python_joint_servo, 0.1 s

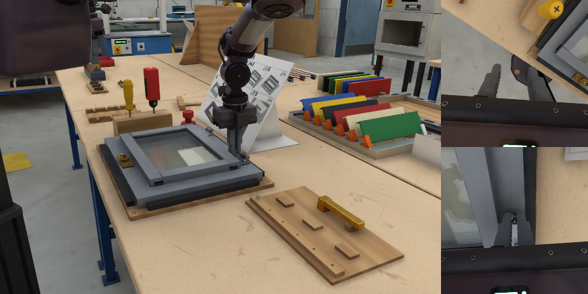R joints 83 49 -111 97 -64 -8 -103, 452 -244 58, 0 0 -100, 87 -49 1, 8. L joints 129 59 -124 127 -79 15 -27, 384 247 268, 0 0 -100, -1 -100 0, 40. Torso joints 848. Base. Camera -361 -764 452, 76 53 -37, 57 -82 0
right.servo_j([1.456, 0.849, -1.943, 1.698, -1.122, -0.140, -1.797])
right.gripper.move(0.008)
left.servo_j([2.249, 1.024, -2.159, 2.216, -1.382, 0.270, -0.465])
left.gripper.move(0.040)
torso.move(0.848)
base.move(0.000, 0.000, 0.000)

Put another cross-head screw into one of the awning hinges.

right.servo_j([1.452, 0.858, -1.946, 1.698, -1.111, -0.146, -1.805])
right.gripper.move(0.000)
left.servo_j([2.249, 1.022, -2.158, 2.215, -1.382, 0.271, -0.464])
